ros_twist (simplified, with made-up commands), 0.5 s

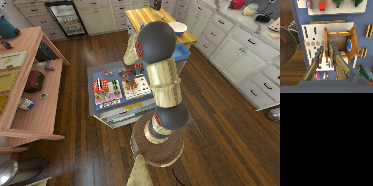R 481 -108 107, -1 0 -100, 94 -35 -1, 20. Base. Camera 29 149 836, 39 -31 -87, -62 -79 0

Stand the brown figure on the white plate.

twist: {linear: {x: -0.001, y: 0.000, z: 0.041}, angular: {x: 0.00, y: 0.00, z: 0.00}}
gripper: {position: 0.020}
cmd_vel: {linear: {x: 0.000, y: 0.000}, angular: {z: 0.000}}
